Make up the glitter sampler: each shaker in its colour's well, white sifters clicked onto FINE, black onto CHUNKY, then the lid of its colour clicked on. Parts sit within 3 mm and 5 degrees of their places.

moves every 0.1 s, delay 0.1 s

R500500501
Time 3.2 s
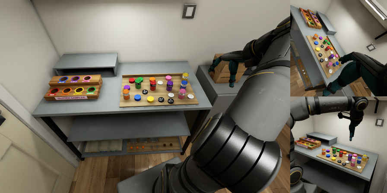C546 R571571348500600500462500592081t513490603i518589604m503590605e533546270

B503502498
B510507492
B521514484
B531520476
B541526469
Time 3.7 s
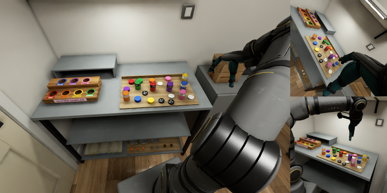C545 R567574350500600500463500593081t513490603i518589604m503590605e527549273

B549531463
B556535458
B559537455
B561538453
B560537454
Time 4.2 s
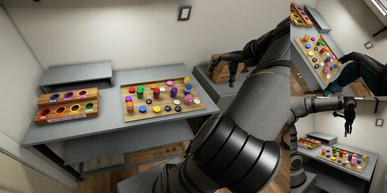C546 R565574352500600500465500594081t513490603i518589604m503590605e525549275

B558536456
B553533460
B547529464
B538524471
B528518478
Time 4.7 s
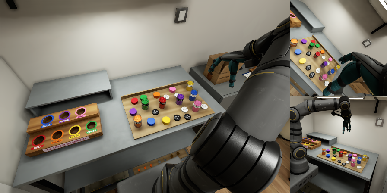C545 R565573350500600500464500593081t513490603i518589604m503590605e525548273

B517512487
hold
hold
hold
hold
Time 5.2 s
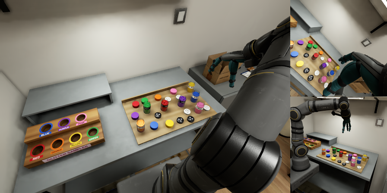C545 R571575348500600500463500593081t513490603i518589604m503590605e532550271

hold
R487510506t500504501i500497501m500496500
R475520511500499500500t500509501i500491501m500491500
R458534517500497500500t500511501i500489501m500488500
R446543522500494500500t500512500i500488500m500488500
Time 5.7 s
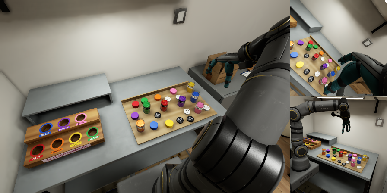C545 R565579351500600500462500593071t513497605i518580606m503582605e531550268

R438550525500493500500t500507501i500497500m500498500
R434553526500492500500t501527498i500484500m500492499
R432555526500492500500t500502500i500498500m500497500
R432555526500491500500t501520497i500487499m500491499
R432555527500492500500t500490500i500505500m500500501
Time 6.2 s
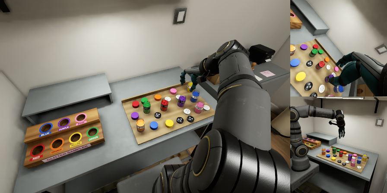C545 R542599360500600500453500588044t513514605i518569606m503572605e531550265

R432555527500492500500i500504500
R432556527500492500500m500503500
R433555526500492500500
R437554525501492500500
R442551523501493500500
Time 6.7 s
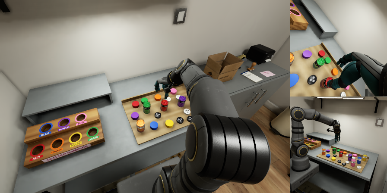C545 R517619370500600499444501583054t513506605i518572606m503573605e529550275

R454546518501494500500
R466540514500495500500
R480529508
hold
R496507502
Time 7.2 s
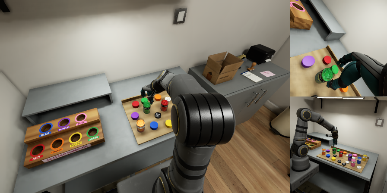C545 R504633375501600500439501579054t513506605i518572606m503573605e525551286

hold
hold
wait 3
R500510500
R500520500
R500527500
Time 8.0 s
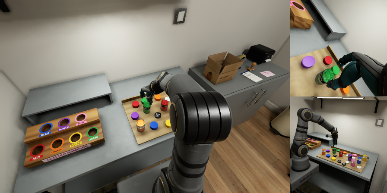C545 R504635375500600500439500579054t513506605i518572606m503573605e525551287

R501528501
R501523501
R501517501t500502500i500499500m500497501
Rt500508500i500493500m500492501
Rt500511499i500490499m500488500
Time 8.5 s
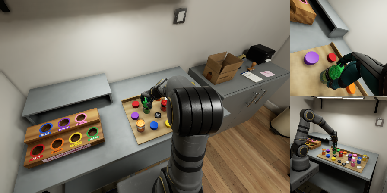C545 R504644375500600500439501579053t513507605i518572606m503572605e524552292

Rt500510500i500490500m500488500
Rt500510500i500488500m500487500
Rt500502500i500499500m500500499
R499498500t500509498i500496499m500499498
R496489498500499501500t501517497i499493498m500498498
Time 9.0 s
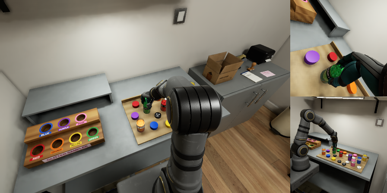C545 R504644375500600500439500579038t513512605i518563606m503562606e524552292

R490479494500498501500t501517496i499491498m500496498
R474474485500492501500t501517496i499488497m500493498
R457476475500487500500m501492498
R441482466500481500500
R432487461500478500500t501518497i500489498m501493499
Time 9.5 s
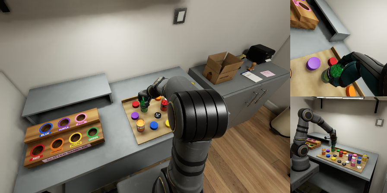C545 R496637370500600500433500574036t513514604i517563605m503562605e524551285

R427491458500477500500
R425492457500476500500
R425493456500476500500
R425493456500476500500
R425493456500476500500
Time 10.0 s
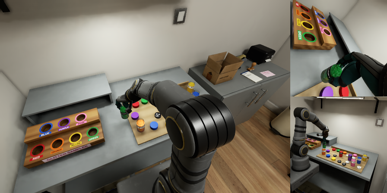C545 R469634355500600500414500552036t513515605i518563605m504563606e522550282

R426494457500477500500
R431495460499478501500
R439497464499480501500
R452503472499484501500
R466509480500488501500
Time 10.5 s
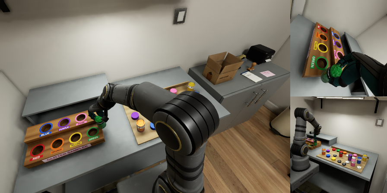C545 R443632340500600500403500525036t513515605i518563605m504563606e517552285

R480510488
hold
R496503498t502515497i499491498m500494498
Rt502513498i499492499m500495499
hold
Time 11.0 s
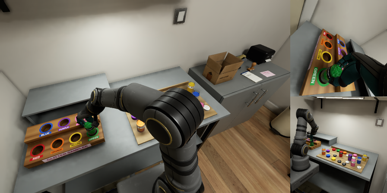C545 R436635336500600500402500517036t513514605i518563605m503563605e514552287

hold
hold
hold
R501499501
R502499501
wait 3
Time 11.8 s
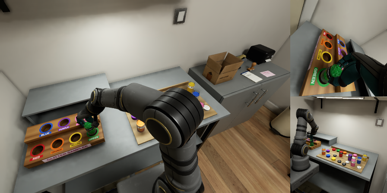C545 R436635336500600500402500517036t514514605i518563605m503563606e514552287

hold
R501501501
R501504501
R501509501
R501513501
R501515501t500513498
R501515501
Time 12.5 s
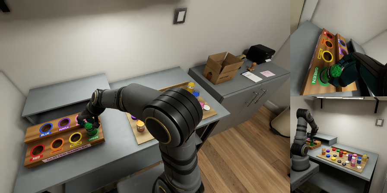C545 R436637336500600500402500517036t514514605i518563605m503563606e514553289

R501513500
R501511500
hold
hold
R500501501
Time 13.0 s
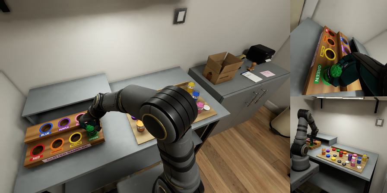C545 R437642336500600500402500517036t513514605i518563605m503563606e513553290

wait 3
Rt500510498i500494499m500496499
Rt500503500i500498500m500499500
Rt500499500i500501500m500501500
Rt500499500m500502500
Rt500499500i500502500m500502500
Rt500498500i500503500m500503500
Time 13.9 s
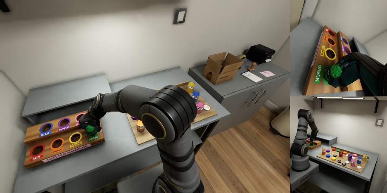C545 R436642336500600500402500517040t513512605i518565606m503565606e513554290

Rt500495500i500505500m500505500
Rt500497500i500504500
Ri500502500
hold
R501497501t500498500i500502500m500503500
R501483501t500496500i500504500m500504500
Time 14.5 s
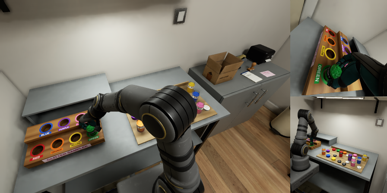C545 R436642336500600500402500517049t513509605i518570606m503570606e513554290

R503466501
R511447502
R523437503t500499500
R545446507500501499500
R564463509
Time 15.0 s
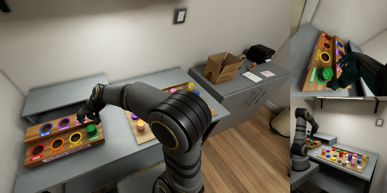C545 R441625337499600501402499517055t513505605i518573606m503573606e519551282

R579485511499502499500
R586501512
R589512512
R589517512500501500500
R585519511500501500500
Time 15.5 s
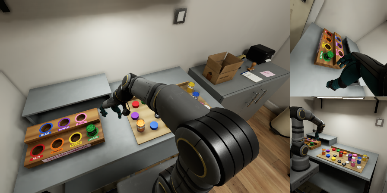C545 R471624341500600500402500519056t513505605i518573606m503573606e528550272

R578520510
R564523509
R548525507
R530520504
hold
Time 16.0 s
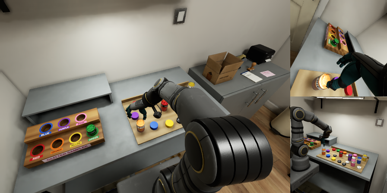C545 R494632344500600500402500520056t513505605i518573606m503573606e529550272

hold
R502502501
hold
hold
hold
hold
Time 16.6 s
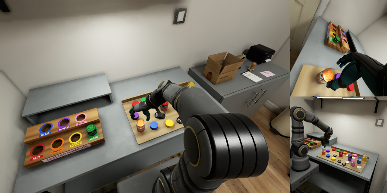C545 R496633344500600500402500520056t513505605i518573606m503573606e529550273

hold
R499500501
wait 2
R499510500
R499521500500501500500
R499528500
R500529501
R501523501
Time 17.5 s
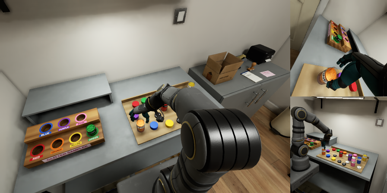C545 R495640344500600500402500521056t513505605i518573606m503573606e528550277

R501517501t500501500i500498500m500497500
Rt500507500i500493500m500491500
Rt500511500i500489500m500488500
Ri500489500m500487500
Rt500510500i500488500m500487500
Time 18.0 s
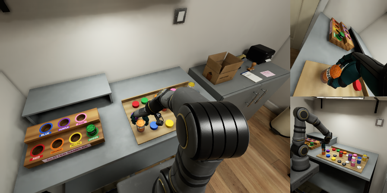C545 R496644344500600500402500521038t513513605i518564606m503563606e527550279

Rt500501499i500498499m500499499
R499498500t500509499i499496499m501499498
R497487500t501516497i499494498m501498497
R490475498t501518497i499492498m501495498
R473466494t501518496i500489497m500492498
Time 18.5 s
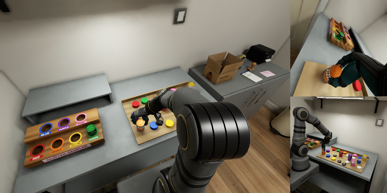C545 R495641344500600500402500521036t513514605i518563605m503562605e527550277

R454462489i500488498
R436463485500499500500t501514497i500490498
R426465482t501516497i499490498
R420467481t501518497i499489498
R418469480
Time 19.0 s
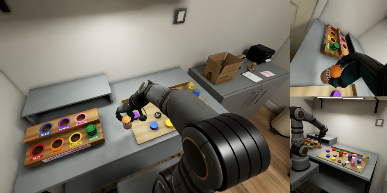C545 R473628339501600500402501520036t513513604i518562605m503561605e528550271

R416472480
R415476479499499501500
R413481479
R413486478
R412493478
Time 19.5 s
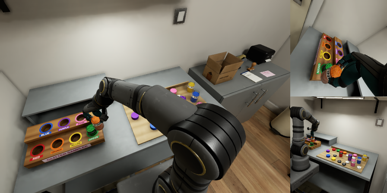C545 R442620331501600500402501519036t513513604i518562605m503561605e522550277

R412500479
R413509479
R415517480
R424526482
R437533485501499501500
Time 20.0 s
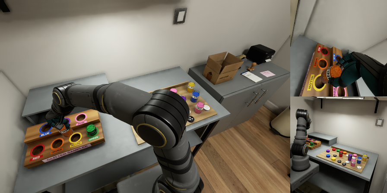C545 R410622323501600499402501519036t513513604i518562605m503561605e505555289

R457537490
R475537495
R489528498
Rt500515497i500491498m501494499
Rt500513498i500493499m501495499
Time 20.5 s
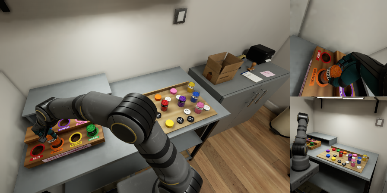C545 R399634321500600500402500518036t513513604i518562605m503561605e495562293

R501502501
hold
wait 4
R502499501
hold
hold
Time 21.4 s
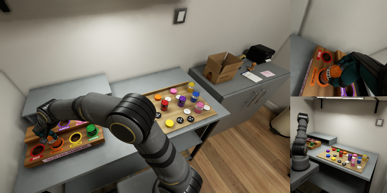C545 R399635321500600500402500518036t513513604i518562606m504562606e495562293

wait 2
R501501500
R500503500
R500508500t502513498
R500513500
R501515500
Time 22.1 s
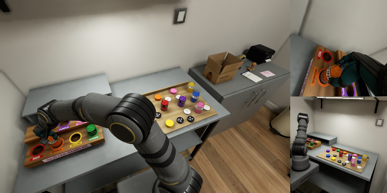C545 R399637321500600500402500518036t513513604i518562606m504562606e494562294

R501515500
R501513500
R501511501
hold
hold
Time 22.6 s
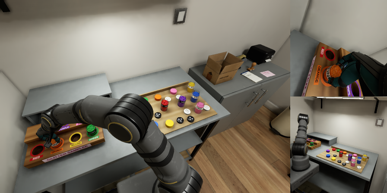C545 R399642320500600500402500518036t514513604i518562606m504562606e493563295

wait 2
Rt500510499i499494499m500496499
Rt500503500i500498500m500499500
Rt500499500i500501500m500501500
Rt500499500i500502500
Rt500499500i500502500m500502500
Rt500498500i500502500m500503500
Rt500495500i500506500m500507500
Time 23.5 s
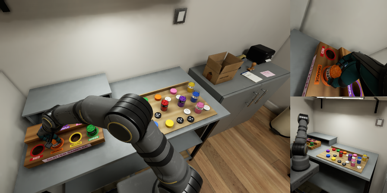C545 R399642321500600500402500518041t514511605i518564606m503564606e493563295

Rt500496500i500505500
Rt499499500m500503500
Rt499502500
R501497500t499499500i500503500m500503500
R501484501499502500500t500497500i500504500m500504500
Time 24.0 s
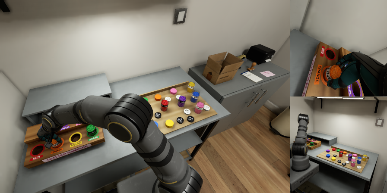C545 R399642321500600500402500518049t513508605i518570606m503570606e493563295

R504468502499504500500t500497500
R517456508500508500500
R533453515500513500500
R553463524500516500500
R568477531500518500500
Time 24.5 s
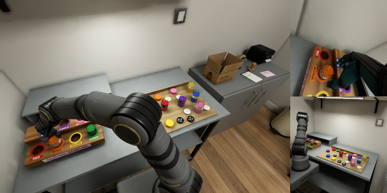C545 R406629324500600500404500529055t513506605i518573606m503573606e501557290

R577490535500519500500
R581498537500520499500
R582501537500520499500
R583502537500520499500
R583502537499520500500
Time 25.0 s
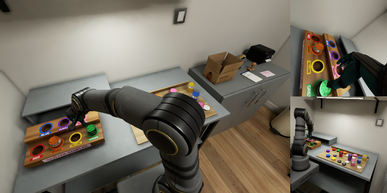C545 R434627337500600500414500551055t513506605i518573606m503573606e517551282

R583502537500520500500
R583502537499520499500
R583502537500520499500
R583502537500520499500
R582502537500519499500
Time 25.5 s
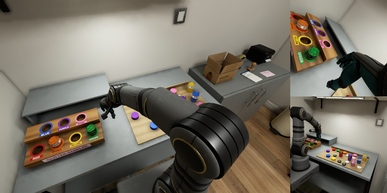C545 R465627350500600500430500571055t513506605i518573606m503573606e526550274

R582502537500519500500
R582502537500520500500
R583503537500520500500
R583503537500520499500
R583503537500520499500
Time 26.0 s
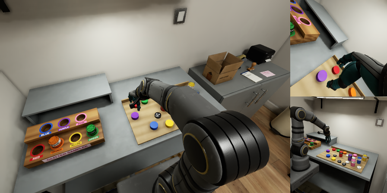C545 R495628364499600500450500587055t513506605i518573606m503573606e529550273

R582503537500520499500
R578502535500519499500
R572504532500517499500
R558510526500514499500
R544515519500511499500
